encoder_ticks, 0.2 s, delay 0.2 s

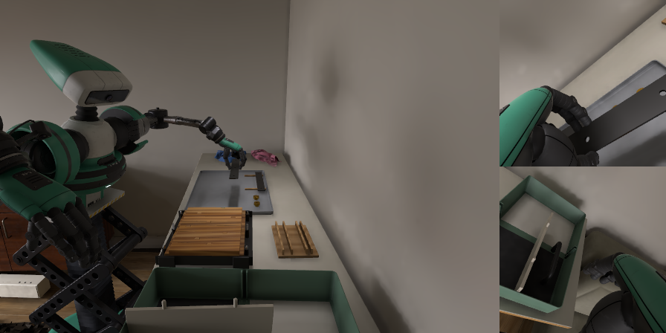R joints 17 65 44 105 71 -106 -2, 400 -523 297, -1 0 -100, 100 -2 -1, 96, tips 15 -12 123, 21 106 124, 4 106 125, -13 107 122, -28 104 102. L joints 101 97 -91 127 59 -61 49, 473 387 153, 8 3 -100, -98 -20 -8, 32, tips 14 -23 124, 24 -69 125, 6 -70 125, -11 -43 56, -22 -42 51. Torso joints 205. Base. Camera 767 -884 566, -17 94 -30, 98 18 0
2239,2787,2550,3247,2856,839,2025,96,15,-12,123,21,106,124,4,106,125,-13,107,122,-28,104,102,3198,3151,1013,3492,2722,1358,2610,32,14,-23,124,24,-69,125,6,-70,125,-11,-43,56,-22,-42,51,205,0,0,2048

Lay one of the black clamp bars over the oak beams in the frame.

2239,2787,2551,3246,2856,839,2024,96,15,-12,123,21,106,124,4,106,125,-13,107,122,-28,104,102,3215,2947,994,3556,2627,1215,2850,17,16,-45,118,23,-57,122,5,-59,122,-11,-43,56,-21,-41,51,204,0,0,2048
